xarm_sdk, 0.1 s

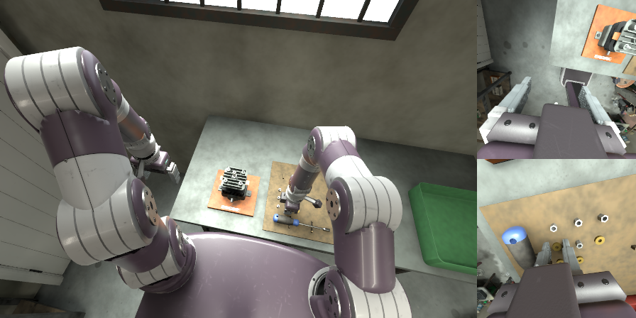R 388 -118 823, 0 0 -100, 100 0 0, 25. L 300 333 1084, 0 -1 -100, 0 -100 1, 94. Base. Camera 11 16 1721, 54 11 -84, 21 -98 0
right.set_servo_cartesian([387.7, -118.1, 822.9, -180.0, 0.1, 90.3])
right.set_gripper_position(222)
left.set_servo_cartesian([299.8, 332.9, 1084.2, 179.6, 0.2, 0.3])
left.set_gripper_position(850)
base.move(0.0, 0.0, 0.0)

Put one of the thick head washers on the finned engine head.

right.set_servo_cartesian([387.7, -118.0, 822.9, -179.9, 0.0, 90.3])
left.set_servo_cartesian([299.6, 333.3, 1083.8, 179.8, 0.4, 0.2])
base.move(0.1, 0.0, 0.0)
